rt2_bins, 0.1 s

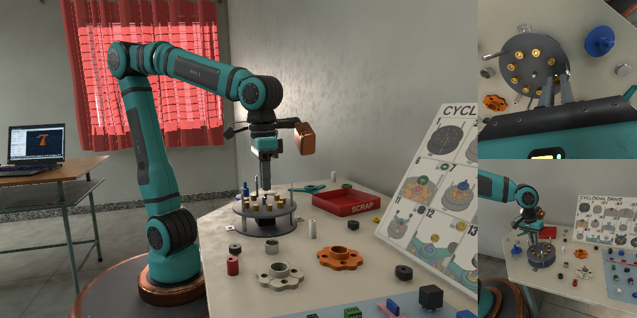R 409 -183 88, 0 1 -100, -29 96 1, 13. Camera 490 -923 282, -19 97 -17, 98 18 -6

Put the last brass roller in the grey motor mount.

0 128 128 128 128 128 128 255
